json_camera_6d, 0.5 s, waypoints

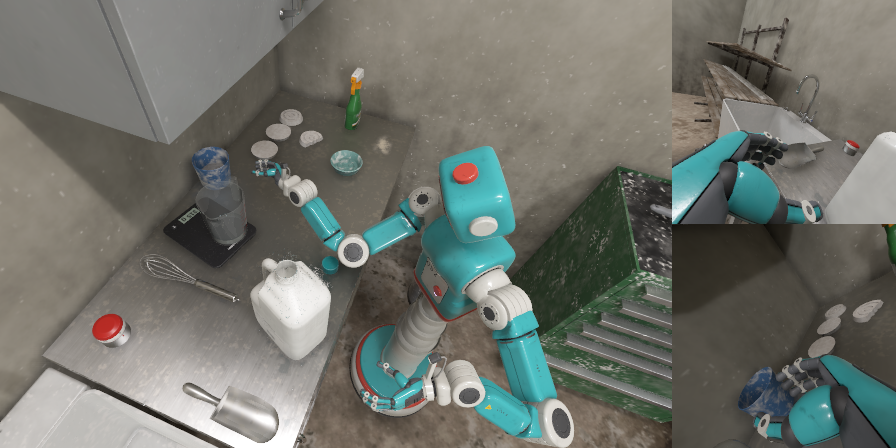R -223 -157 984, -99 -11 0, 7 -65 76, 32, tips 10 10 82, 14 52 83, 2 51 83, -8 52 80, -18 54 72. L 69 289 654, -82 -29 49, 55 -64 54, 50, tips 10 -1 82, 14 -61 83, 2 -61 83, -8 -61 80, -18 -61 71. Camera 1748, 7 -61 -79
{"right": {"position": [-0.223, -0.157, 0.984], "rotation": [0.088, -0.755, -0.649, 0.071, -0.645, 0.761], "gripper": 0.032, "thumb": [0.010, 0.010, 0.082], "index": [0.014, 0.052, 0.083], "middle": [0.002, 0.051, 0.083], "ring": [-0.008, 0.052, 0.080], "little": [-0.018, 0.054, 0.072]}, "left": {"position": [0.069, 0.289, 0.654], "rotation": [-0.152, -0.713, -0.685, 0.549, -0.637, 0.541], "gripper": 0.050, "thumb": [0.010, -0.001, 0.082], "index": [0.014, -0.061, 0.083], "middle": [0.002, -0.061, 0.083], "ring": [-0.008, -0.061, 0.080], "little": [-0.018, -0.061, 0.071]}}

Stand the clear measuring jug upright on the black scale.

{"right": {"position": [-0.216, -0.168, 0.981], "rotation": [0.098, -0.754, -0.650, 0.084, -0.645, 0.760], "gripper": 0.032, "thumb": [0.010, 0.009, 0.082], "index": [0.014, 0.052, 0.083], "middle": [0.002, 0.052, 0.082], "ring": [-0.008, 0.052, 0.080], "little": [-0.018, 0.054, 0.072]}, "left": {"position": [0.069, 0.289, 0.654], "rotation": [-0.153, -0.712, -0.685, 0.549, -0.638, 0.541], "gripper": 0.050, "thumb": [0.010, -0.001, 0.082], "index": [0.014, -0.061, 0.083], "middle": [0.002, -0.061, 0.083], "ring": [-0.008, -0.061, 0.080], "little": [-0.018, -0.062, 0.071]}}
